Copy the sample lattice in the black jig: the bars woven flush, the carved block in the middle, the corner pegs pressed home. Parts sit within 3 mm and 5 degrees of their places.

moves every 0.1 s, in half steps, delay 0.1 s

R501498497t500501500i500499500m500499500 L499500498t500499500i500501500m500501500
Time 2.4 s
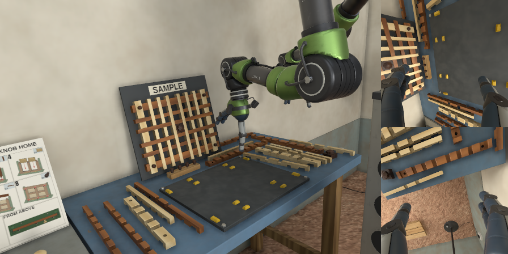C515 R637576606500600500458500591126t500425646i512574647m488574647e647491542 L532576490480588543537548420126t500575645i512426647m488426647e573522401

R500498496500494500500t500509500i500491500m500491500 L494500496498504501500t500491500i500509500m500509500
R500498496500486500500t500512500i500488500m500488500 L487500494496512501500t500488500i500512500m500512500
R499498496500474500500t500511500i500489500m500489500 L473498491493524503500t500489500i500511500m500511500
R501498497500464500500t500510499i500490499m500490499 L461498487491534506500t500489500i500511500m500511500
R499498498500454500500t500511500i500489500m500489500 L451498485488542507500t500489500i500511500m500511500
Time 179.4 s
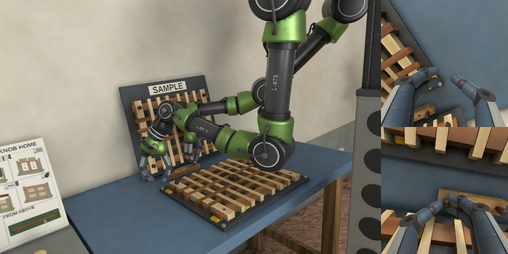C515 R498616540500600500439500421006t500489646i512513647m488511647e570543511 L464605474500600500400500496021t500520645i512481647m488482647e551569426

R502430499e500446500 L503432501e495444504
R504432499e500444500 L502434499e496444501
R504438500e498442501 L504438499e498444501
R504442500i500495498m500496499e498442501 L504442499e498442501
R503442501e498440501 L504442500e498442501
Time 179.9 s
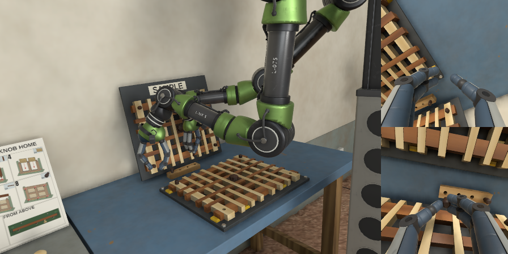C515 R498604540500600500439500421006t500489645i512513647m488511647e571533511 L464592474500600500400500496021t500520645i512481647m488482647e551559427

R503442501e498440501 L503442501e498442501
R502444499e496440501 L503444501e498442501
R502444499e496440501 L502444499e498444501
R502444499e498442501 L502444499e498444501
R504444499t500505498e498442501 L504444499e498444501
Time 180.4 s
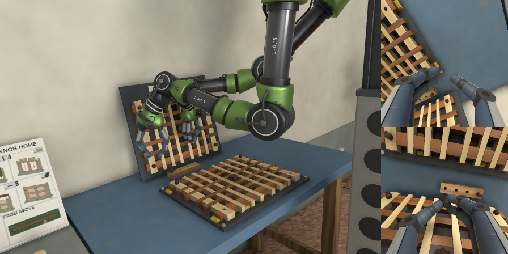C515 R498593540500600500439500421005t500489645i512513646m488511647e571521511 L464582474500600500400500496021t500520645i512481647m488482647e551547427

R504446500m500496498e498440501 L504446499e500444500
R504454500e494438502 L504454500e502442499
R504468500e494452502 L503468501e500458500
hold
hold
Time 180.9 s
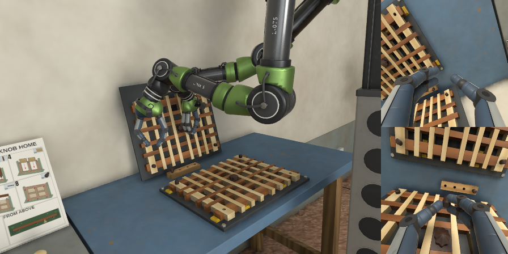C515 R498583540500600500439500421005t500489645i512513646m488510646e570510511 L464572474500600500400500496021t500520645i512481647m488482647e551537426

hold
hold
hold
R506498498
R523504489500494500500
R545510478500488500500
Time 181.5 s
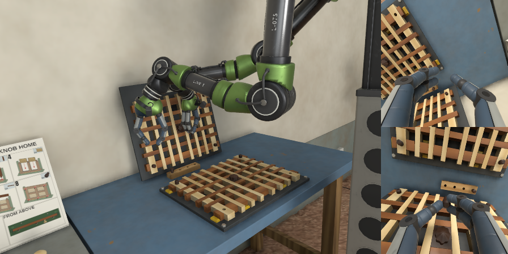C515 R498583540500600500439500421005t500489645i512513646m488510646e571509511 L464571474500600500400500496021t500520645i512481647m488482647e551536426

R577520461500482500500
R602526449500476500500
R620532440500472500500
R629534434500468500500 L505500502
R631536434500468500500 L506510515500494500500
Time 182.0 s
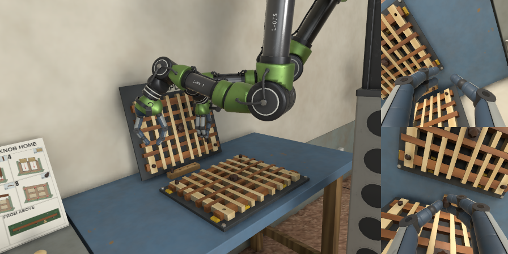C515 R514587531500600500450500413005t500489645i512513646m488510646e588523506 L464571474500600500400500496021t500520645i512481647m488482647e551536426

R631536434500468500500 L507526534500488500500
R632536436500468500500 L511544560500478500500
R631536434500468500500 L515562582500472500500
R631536434500468500500 L518572596500466500500
R631536434499468498500 L521578603501462502500
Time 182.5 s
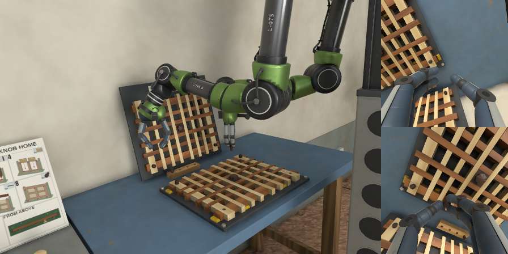C515 R539595518500600501470501404005t500489645i512513646m488510646e617534500 L466579483500600500401500484021t500520645i512481647m488482647e548535429

R631536434497468499500 L520580606501460502500
R631536434497468499500 L521582608501460502500
R631536434498468501500 L521582608500460500500
R631536434500468500500 L520582606500462500500
R630536436500468500500 L519580602501462502500
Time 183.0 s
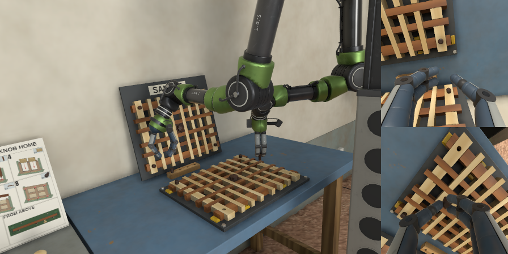C515 R564602504500600501492501400005t500489645i512513646m488510646e644535502 L470595504500600499409500458021t500520645i512481647m488482647e540532442

R624536438500470500500 L518580594503466501500
R604534448497474499500 L514572574503472501500
R581530460497480499500 L510560552502480499500
R550522474 L507540529
R526512485
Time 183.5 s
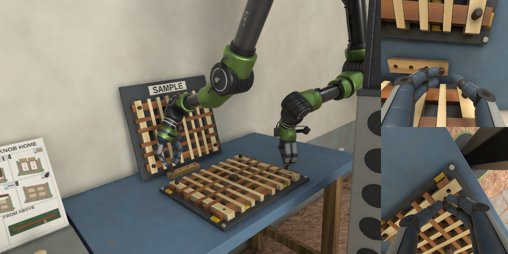C515 R585609494500600501510501401005t500489645i512513646m488510646e660531513 L472610520500600500419500441021t500520645i512481647m488482647e531524462

hold
hold
R501500497500498500500
hold
hold
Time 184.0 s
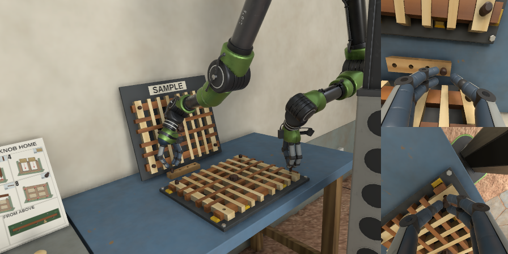C515 R587610493500600500512500401005t500489645i512513646m488510646e661531515 L473612521500600500420500440021t500520645i512481647m488482647e529522465

R502498499500500500500
hold
R501498497i500494498m500496499 L500498496
hold
hold
hold
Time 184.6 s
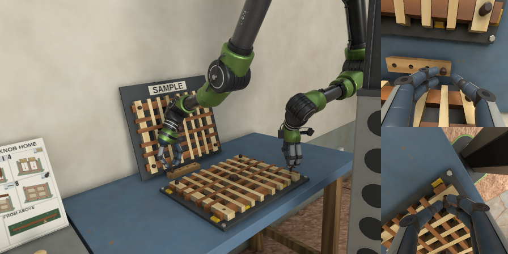C515 R587610493500600500512500401005t500489645i512512646m488510647e662531515 L473612521500600500420500440021t500520645i512481647m488482647e529522465

R500506500496500501500 L499510498498498501500
R498510501494500500500 L500522500t500496500i500504500m500505500
R498514501494500500500 L500530500499498503500t500495500i500505500
R498514501496500500500 L502532499t500495500m500505500
R500514500 Lt500495500i500505500m500506500
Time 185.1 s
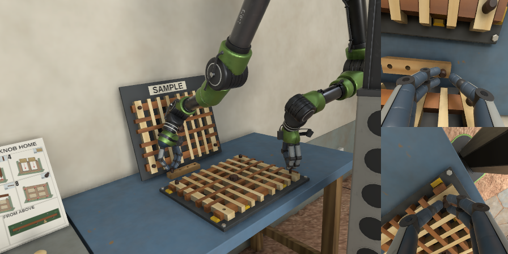C515 R586611493500600497512497401005t500489645i512512646m488510647e662531514 L472615521500600499421499439014t500516646i512485647m488485647e528520467

R501514497 L502512499t500495500i500505500m500505500
R501510497 Lt500495500i500505500m500506500
Lt500499499i500501499m500502499
Lt500496498i500503498m500504498
Lt500494497i500504498
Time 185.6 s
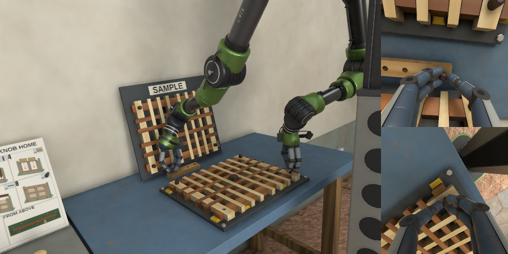C515 R586613493500600497512497401005t500489645i512512646m488510647e662531514 L473618521499600500421499439007t500513646i512488647m488489647e527518469

Lm500504498
hold
R502504499t500507498i500493497m500494498
R502512499t500513494i500488495m500489496
R502518499
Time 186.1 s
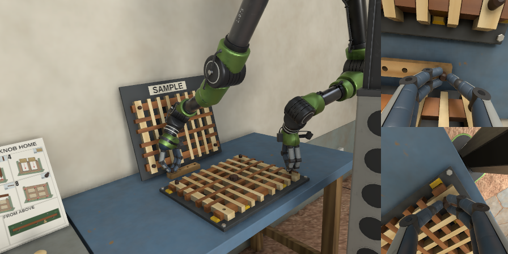C515 R586613493500600497512497401004t500489645i512512646m488510647e662531514 L473618521499600499421499439006t500512645i512488646m488489646e527518469

R501518497t500504498i500497499m500497499
Rt500498500i500501500m500502500
Rt500497500i500503500m500503500
R502506499t500496500i500504500m500505500
Rt500497500i500504500
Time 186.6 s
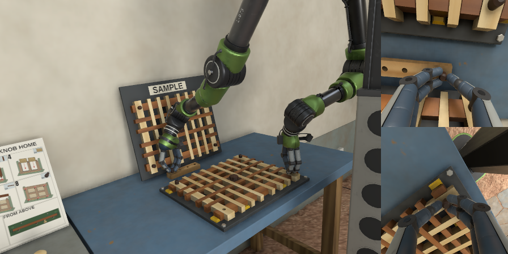C515 R586616493500600497512497401007t500488645i512513646m488511646e661531513 L473618521499600499421499439006t500512645i512488646m488489646e527518469

Rm500503500
Rt500497501
Rt500497501i500499500
R501490497t500497501
R501482497t500497501
R502472495504500500500m500501500
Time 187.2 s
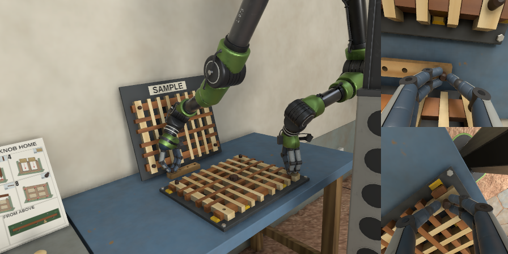C515 R587615493500600497512497401014t500484645i512516646m488515646e661531513 L473618521499600499421499439006t500512645i512488646m488489646e527518469

R503472492507500502500i500500501
R503478492
R502488495504500500500
hold
Rt500505500i500496500m500496500
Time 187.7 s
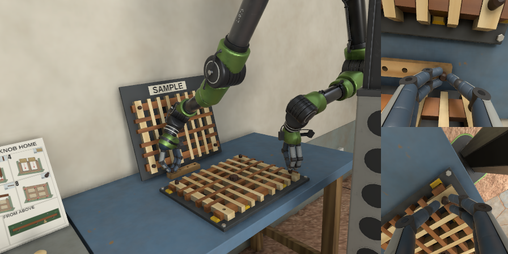C515 R587611492500600500512500401016t500483646i512516647m488516647e661531515 L473618521499600499421499439006t500512645i512488646m488489646e527518469

Ri500495500m500495500
Rt500506500i500494500
Rt500506500i500494500m500495500
Rt500506500i500494500m500495500
Rt500506500i500494500m500495500
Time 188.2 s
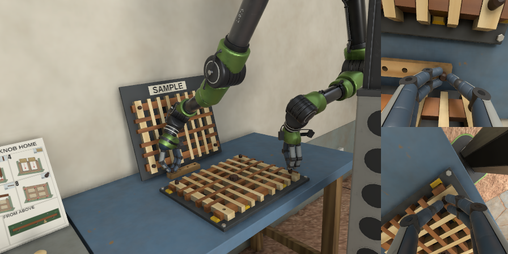C515 R587611492500600500512500401002t500490646i512509647m488510647e661531515 L473618521499600499421499439006t500512645i512488646m488489646e527518469

R501500497m500495500
R501508497t500504499i500497499m500497499
R501518497t500509495i500492496m500493497
R500526496t500512494i500490495m500491496
R502530495t500513493i500489495m500490495
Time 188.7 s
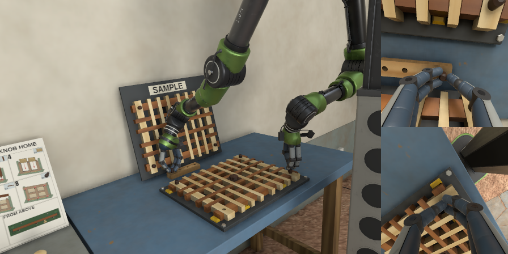C515 R587612492500600500512500401000t500496645i512504646m488506646e661531515 L473618521499600499421499439006t500512645i512488646m488489646e527518469

R502528495t500509497i500494498m500493498
Rt500505498i500497499m500498499
Rt500504499
hold
Rm500499500
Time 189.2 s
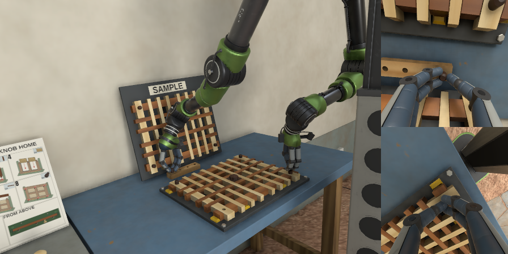C515 R587613492499600501512501401000t500496644i512502645m488503645e660531515 L473618521499600499421499439006t500512645i512488646m488489646e527518469

hold
L501496497
R503508492t500501500i500502500m500502501 L502478495500498500500
R503496492t500493501i500509501m500508501 L505458485500496500500
R502482493t500488502i500513501m500513502 L522446457500486500500
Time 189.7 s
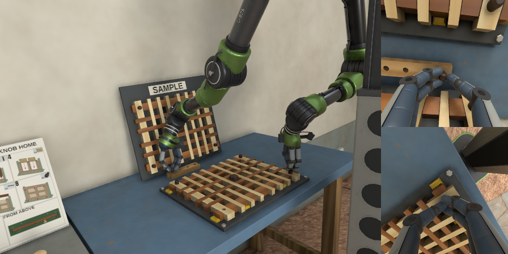C515 R587613492499600501512501401000t500496644i512502645m488503645e660531515 L473617521499600499421499439006t500512645i512488646m488489646e527519468

R502470495t500487502i500512502m500513502 L539448425502474499500
R501458497i500508501m500508501 L558462396502464499500
R502458499t500496500 L567478381500458500500
R502470499 L571490373499456498500
Rt500501500 L571498373499454498500
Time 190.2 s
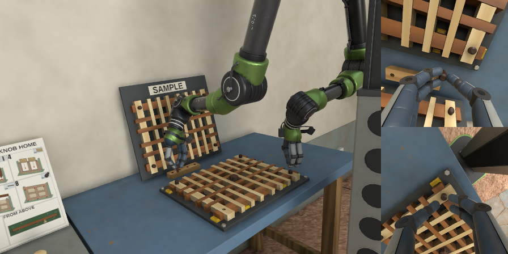C515 R587607491500600500512500401016t500482646i512516647m488516647e661531515 L481608505499600500434499425006t500512645i512488646m488489646e538530451

L570500372499454498500
L570500372499454498500
L570500372499454498500
L570500372500454500500
L573500373500454500500
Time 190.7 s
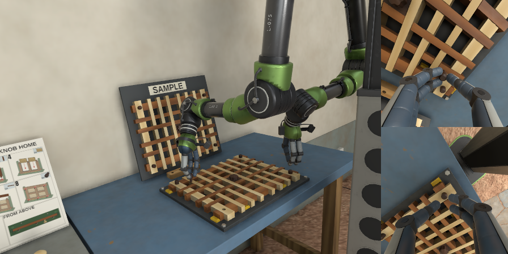C515 R587606491500600500512500401016t500483646i512516647m488516647e662530516 L494608480500600500460500408006t500512645i512488646m488489646e550535430

L571500373500454500500
L571500373499454498500
L571500373499456498500
L570500376499456498500
L565502382498458501500
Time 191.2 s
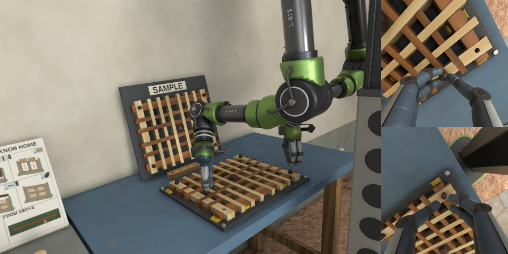C515 R587606491500600500512500401016t500483646i512516647m488516647e662530516 L507608455500600501490501400006t500512645i512488646m488489646e565535413

L557504398498464501500
L544508420498472501500
L528506450500482500500
hold
hold
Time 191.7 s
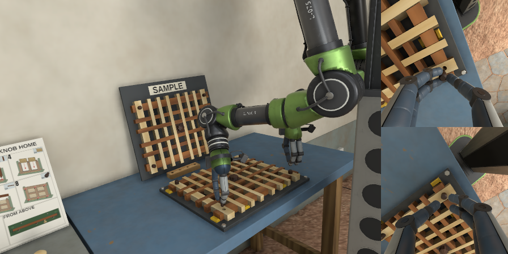C515 R587606491500600500512500401016t500483646i512516647m488516647e662530516 L516609438500600501511501401006t500512645i512488646m488489646e579531404

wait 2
L502500499
hold
R499500498 L502502499
R497500499
hold
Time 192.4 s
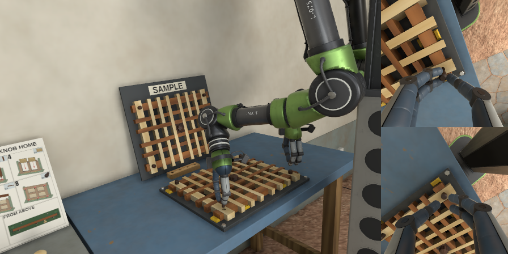C515 R587606491500600500512500401016t500483646i512516647m488516647e662530516 L517610438500600500512500401006t500512645i512488646m488489646e580530404

hold
hold
L501504502500500496500t500496499i500505498m500504499
L501506504500500494500
L501510504500500494500
L501512502500500496500
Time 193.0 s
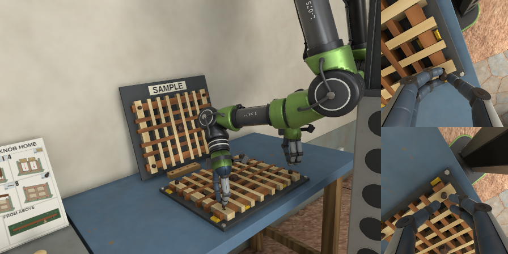C515 R587606491500600500512500401016t500483646i512516647m488516647e661531515 L517610438501600500512500401006t500512645i512488646m488489647e580531404

L500514500
L500514500
L500510500
hold
hold
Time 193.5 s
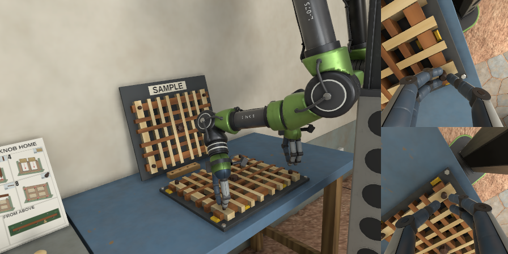C515 R587606491500600500512500401016t500483646i512516647m488516647e661531515 L517613438503600501512500401006t500512645i512488646m488489647e578531406

hold
L502510499t500493497i500506498m500505498
L502518499t500492497m500506498
L500518500t500498499i500502499m500502499
Lt500501500i500499500m500499500
Lt500503500i500497500m500497500
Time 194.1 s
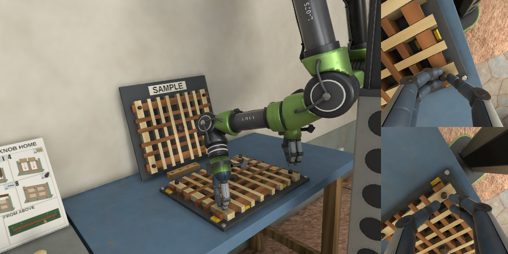C515 R587606491500600500512500401016t500483646i512516647m488516647e661531515 L517615438503600501512500401005t500512645i512488646m488490646e578531406

Lt500504500i500496500m500496500
L502502499
hold
Li500500501m500498500
hold
L500490500
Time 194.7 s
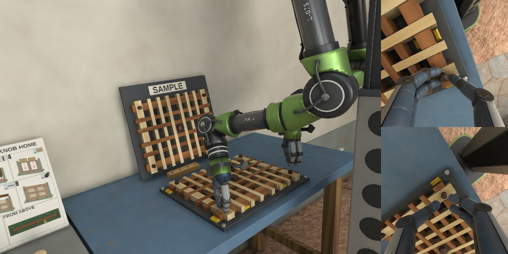C515 R587606491500600500512500401016t500483646i512516647m488516647e661531515 L517616438503600501512500401014t500516645i512484647m488485646e578532406

L500480500
L501474502500500504500
L501474504498500507500
L503480503
L501488502
